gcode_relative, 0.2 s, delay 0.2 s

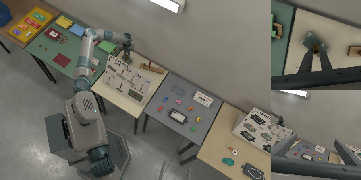R 457 -368 495, 58 81 -7, 81 -57 11, 128. L 500 679 66, 0 0 -100, 90 -44 0, 21. Base. Camera 175 -392 1738, 16 39 -91, 95 -32 2

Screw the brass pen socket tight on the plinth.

T2 G91 G1 X-0.2 Y-0.4 Z-0.1 A0.0 B0.0 C5.7 S0.0
